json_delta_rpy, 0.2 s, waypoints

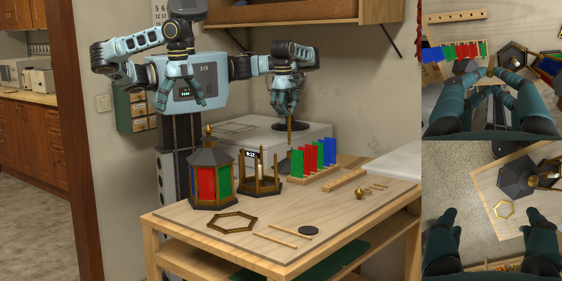R 524 -219 374, 0 0 -100, 0 100 0, 112, tips 19 -66 131, 19 66 131, -19 66 131, -19 -66 131. L 445 201 285, 0 1 -100, 25 -97 -1, 6, tips 19 9 131, 19 -14 131, -19 -6 130, -19 5 130. Base. Camera 1912 -742 616, -89 39 -24, 42 91 -6

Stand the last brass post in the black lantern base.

{"right": {"position": {"x": 0.3, "y": -0.7, "z": -0.3}, "rotation": {"roll": 0.1, "pitch": 0.1, "yaw": 0.0}}, "left": {"position": {"x": -9.1, "y": -39.6, "z": -51.5}, "rotation": {"roll": -0.5, "pitch": 0.2, "yaw": -11.0}, "grip": 0.00, "thumb": {"thumb_x": 0.0, "thumb_y": -9.9, "thumb_z": -4.6}, "index": {"index_x": 0.0, "index_y": 16.9, "index_z": -7.0}, "middle": {"middle_x": 0.0, "middle_y": 12.9, "middle_z": -7.0}, "ring": {"ring_x": 0.0, "ring_y": -12.8, "ring_z": -7.1}}, "base": {"forward": -0.1, "left": 0.0, "turn_left": 0.0}}
